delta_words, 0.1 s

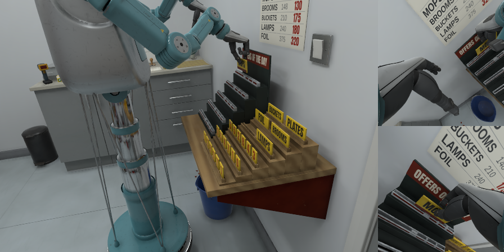R 209 205 1059, 15 99 1, 98 -15 9, 0, tips 15 41 124, 16 56 125, 6 44 66. L 67 82 1263, 0 100 0, -99 0 -16, 96, tips 15 12 123, 21 -106 124, 4 -106 125. Base. Camera 479, -4 42 91, 100 9 0

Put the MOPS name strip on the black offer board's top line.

R right 4 away 47 tipright 1t501505499i501495499m500500500 L right 0 tipaway 0
